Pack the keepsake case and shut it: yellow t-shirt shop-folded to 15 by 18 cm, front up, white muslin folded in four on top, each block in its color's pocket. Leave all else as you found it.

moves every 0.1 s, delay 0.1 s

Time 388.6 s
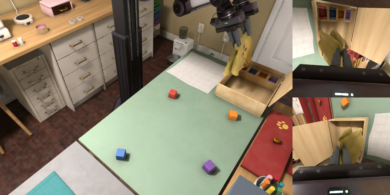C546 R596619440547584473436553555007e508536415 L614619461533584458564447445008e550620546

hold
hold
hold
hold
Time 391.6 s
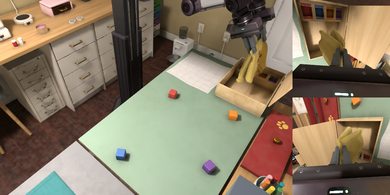C546 R609620428547584473436553556007e512539417 L627620449533584458564447444008e561614536

R512499490e508502506 L512500491
R511500491 L511501491
R509503492 L509502492
R508505492500500500500 L508504493
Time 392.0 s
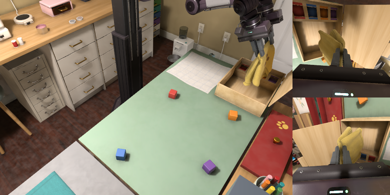C546 R615620424547584473436553555007e515539419 L633621444533584458564447445008e566611533

R507507493 L508507494500500500500
R507509494 L508509494
R507511495500500500500 L507511494500500500500
R506512495501500501500 L506512495
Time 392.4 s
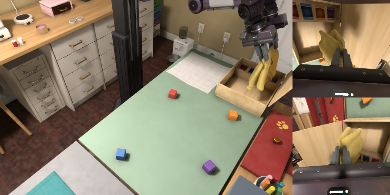C546 R619624420547584474436553556007e517542421 L637624441533585458564447444008e569609532

R506512494 L506512495501500500500
R506511495 L505511495
R505511495 L505510495500500501500
R505510495500500500500 L506510495
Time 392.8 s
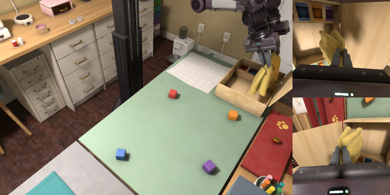C546 R623630417546585475435551556007e520546424 L640630438532585459564448444008e572607531

R505509495 L505510495
R504510495 L505510496
R504509496500500500500 L505509496501500500500
R504509496 L505509496
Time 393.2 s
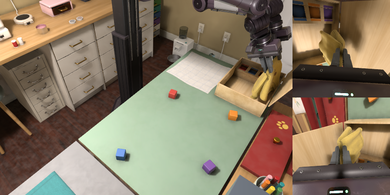C546 R625635415545585475435551556007e523549426 L643635436532586459565449444008e574606530

R504508496501500501500 L504508496
R504508496 L504507497
R503507497 L504507497500499501500
R503506497 L504506497
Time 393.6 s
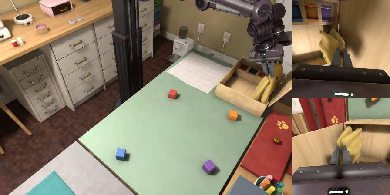C546 R628639413544586476434550557007e526553430 L646639433531586460565450443008e576603529

R503506496500500500500 L503505496
R503506496 L503506496
R503505496 L504506497
R503505497500500500500 L503505497500500501500
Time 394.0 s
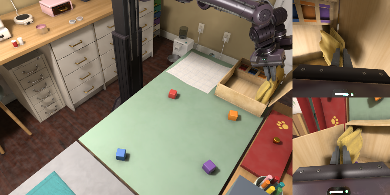C546 R630642411544586476434549557007e528556434 L648642432531586460566451443008e578601527

R501505498 L502504498
R501503498500500500500 L502502498
R500501499 L501502499
R498500500 L500501500501500500500
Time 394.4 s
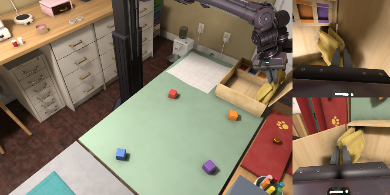C546 R632645409544587476434549557007e531559439 L650644430530587460566451443008e579598525

R497499501500500500500
hold
hold
hold
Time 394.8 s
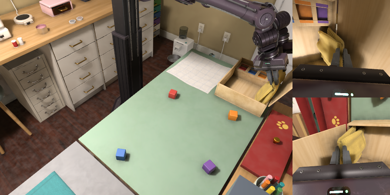C546 R633645409544587476434549557007e532560441 L650645430530587461566452443008e580597524

hold
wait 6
R495501502 L498500502
R495503502 L497502503
R495503502 L497504503
